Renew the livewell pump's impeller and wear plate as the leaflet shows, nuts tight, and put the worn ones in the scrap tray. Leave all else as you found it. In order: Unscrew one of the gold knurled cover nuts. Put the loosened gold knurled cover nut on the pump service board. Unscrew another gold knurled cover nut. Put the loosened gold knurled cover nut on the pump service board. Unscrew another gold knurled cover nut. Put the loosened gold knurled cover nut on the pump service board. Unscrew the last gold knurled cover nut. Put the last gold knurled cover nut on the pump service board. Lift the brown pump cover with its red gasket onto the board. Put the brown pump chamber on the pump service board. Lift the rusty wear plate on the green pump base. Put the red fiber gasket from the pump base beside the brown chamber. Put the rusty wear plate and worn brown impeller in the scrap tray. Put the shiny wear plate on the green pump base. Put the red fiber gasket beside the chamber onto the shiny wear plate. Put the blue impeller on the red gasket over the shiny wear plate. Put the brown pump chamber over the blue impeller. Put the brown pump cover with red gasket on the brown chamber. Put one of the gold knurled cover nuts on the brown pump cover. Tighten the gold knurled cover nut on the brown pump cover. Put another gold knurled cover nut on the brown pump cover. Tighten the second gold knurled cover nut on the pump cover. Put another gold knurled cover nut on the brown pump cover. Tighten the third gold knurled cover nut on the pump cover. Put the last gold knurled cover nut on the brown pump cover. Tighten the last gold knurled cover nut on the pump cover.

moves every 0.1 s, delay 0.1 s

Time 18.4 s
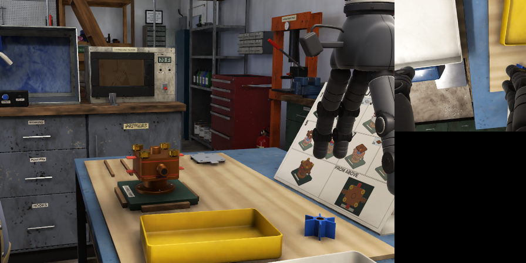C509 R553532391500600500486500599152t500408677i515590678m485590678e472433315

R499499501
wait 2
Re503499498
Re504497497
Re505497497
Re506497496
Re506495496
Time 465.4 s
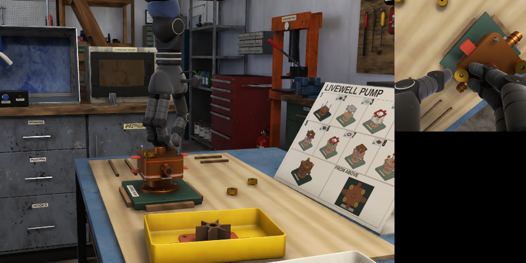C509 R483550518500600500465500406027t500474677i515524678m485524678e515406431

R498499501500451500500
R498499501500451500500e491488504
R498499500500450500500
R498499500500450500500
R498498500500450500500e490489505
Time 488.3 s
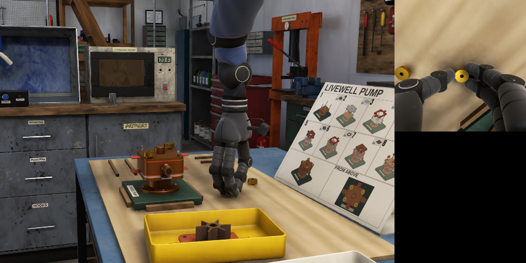C509 R521576512500600500445501417016t500480677i515518678m485519678e531431419

R498497499
R499494500
R499490501
R499488501m500498500
R498488500
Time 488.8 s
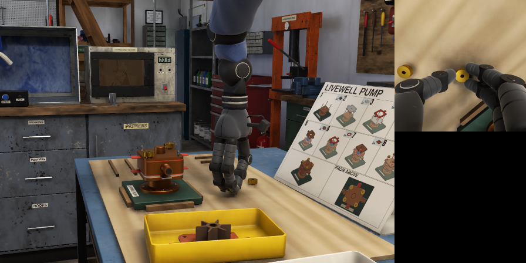C509 R521573512500600500445500417014t500481676i515518678m485519678e531429418

R498491500i500498500
R499494501
R500496501
Rm500498499
hold
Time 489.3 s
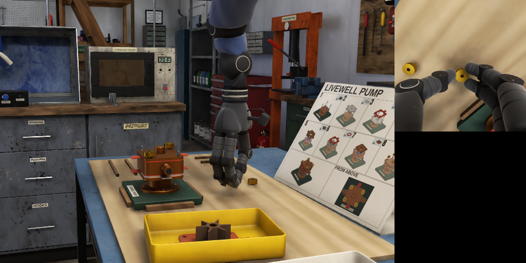C509 R521570512500600500445500417014t500481676i515517678m485518678e530428417

hold
R498496500
R498491500500496500500
R496480501500479500500e493483500
R492469501500461500500e487470501
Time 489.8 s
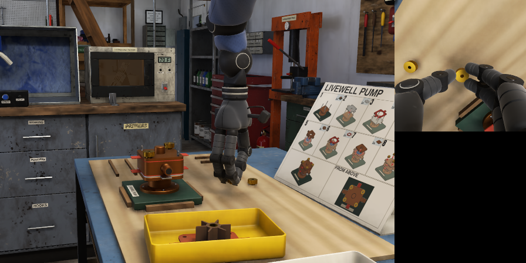C509 R521567511500600500457500410014t500481676i515517678m485518678e529424417

R482462502500452500500e483463501
R471460501499449500500e480461502
R463463502499446500500e478462505
R458469503499445500500e477465507
R454475503499443501500e477469509
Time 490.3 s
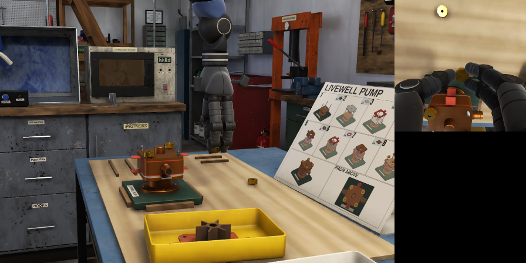C509 R505548512501600500551500414014t500481676i515517678m485518678e517402419

R452479503499442501500e478472510
R450483503500443501500e478474512
R449486502500444501500e477476514
R449491502499447501500e478481517
R450496503499449500500e480486519
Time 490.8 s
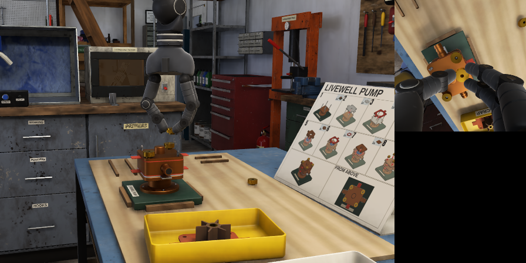C509 R479539512500600500600500503014t500481676i515517678m485518677e503387426

R460503503500453501500e486493519
R474509502500460501500e493499516
R487510501500477501500e499504510
R496509500
R499506500500499501500
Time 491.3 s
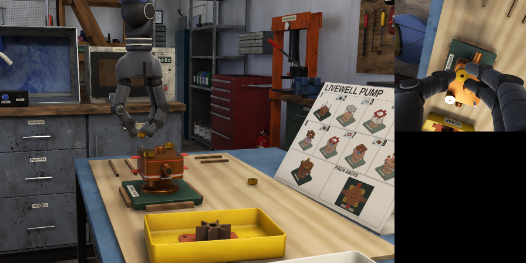C509 R467544512500600500582500557014t500481676i515517678m485518677e497385434

R499504500
R498502501
R498501501
hold
hold
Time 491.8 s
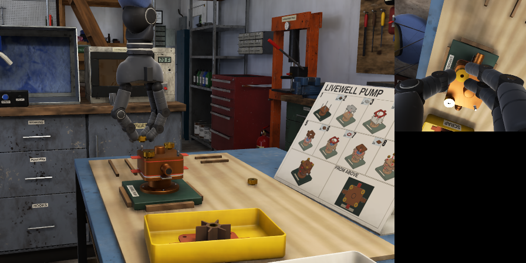C509 R466545512499600500582501557014t500481676i515517678m485518677e499387434

hold
R498501500
R498502500
R498502500
Ri500497499
hold
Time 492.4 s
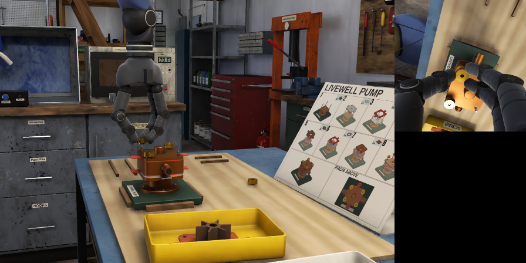C509 R466547512499600500582501557014t500481676i515517678m485518677e499387435

hold
R499500500
R499501500
R499502500
R499502501
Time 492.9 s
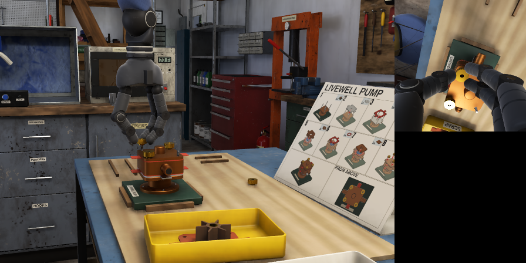C509 R466547512499600500582501557014t500481676i515517678m485518677e499388435

R498501501
Rt500502499i500500501m500499500
Ri500501500
Rt500501500
R499500500t500502500i500499500m500498500
R499501500i500498500
R499502501t500501500i500499500
